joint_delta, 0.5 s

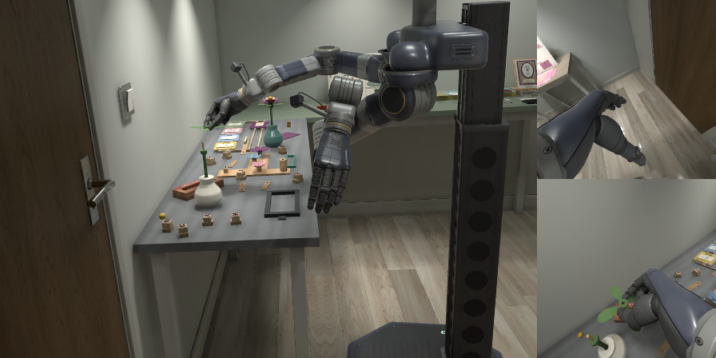R joints 35 94 -94 90 -139 59 -47, 665 -105 233, 51 52 -69, 72 -70 0, 7, tips 15 31 124, 16 61 126, 7 45 64, -10 42 57, -22 42 52. L joints -39 63 69 143 -73 -89 7, 283 384 188, 30 -2 -96, 9 -99 4, 96, tips 15 12 123, 21 -106 124, 4 -106 125, -13 -107 122, -28 -104 102. Torso joints 524. Base. Camera 151 1458 589, 20 -93 -32, -98 -19 -6

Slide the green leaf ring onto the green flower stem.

R353505497457478596578493t500508498i502490498m500500500r499500501l500500500 L499500499500499500500500 B500500500
